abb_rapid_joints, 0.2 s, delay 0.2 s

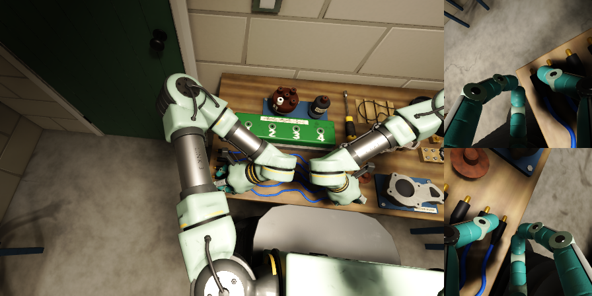R joints 95 6 -120 128 -119 117 77, 279 -157 75, -8 -63 -77, -99 0 11, 18, tips 0 -34 147, 8 4 147, -8 4 147. L joints 93 26 -121 139 -136 129 67, 278 260 79, -8 63 -77, 99 0 -11, 18, tips 0 34 147, 8 -4 147, -8 -4 147. Torso joints 395. Base. Camera 111 225 796, 38 5 -93, 11 -99 -1
T_ROB_R: MoveAbsJ [95.2,6.1,-119.7,127.9,-119.5,117.4,77.4], vmax, fine, tool0;
T_ROB_R: g_MoveTo 18.3;
T_ROB_R: Set_thumb [0.0,-34.2,146.8];
T_ROB_R: Set_index [7.5,4.2,146.8];
T_ROB_R: Set_middle [-7.5,4.2,146.8];
T_ROB_L: MoveAbsJ [93.1,25.6,-121.0,138.9,-136.3,128.6,66.6], vmax, fine, tool0;
T_ROB_L: g_MoveTo 18.4;
T_ROB_L: Set_thumb [0.0,34.4,147.0];
T_ROB_L: Set_index [7.6,-4.0,146.6];
T_ROB_L: Set_middle [-7.6,-4.0,146.6];
Set_torso [395.4];
Set_base [0.0,0.0,0.0];

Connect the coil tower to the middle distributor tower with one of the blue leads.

T_ROB_R: MoveAbsJ [94.4,5.7,-120.1,127.3,-120.1,117.0,77.8], vmax, fine, tool0;
T_ROB_R: g_MoveTo 17.3;
T_ROB_R: Set_thumb [0.0,-34.5,146.7];
T_ROB_R: Set_index [6.7,3.8,146.2];
T_ROB_R: Set_middle [-6.7,3.8,146.2];
T_ROB_L: MoveAbsJ [92.1,25.2,-121.3,138.3,-137.0,128.1,67.0], vmax, fine, tool0;
T_ROB_L: g_MoveTo 17.7;
T_ROB_L: Set_thumb [0.0,34.2,146.9];
T_ROB_L: Set_index [7.1,-3.8,146.3];
T_ROB_L: Set_middle [-7.1,-3.7,146.3];
Set_base [0.1,0.1,0.0];
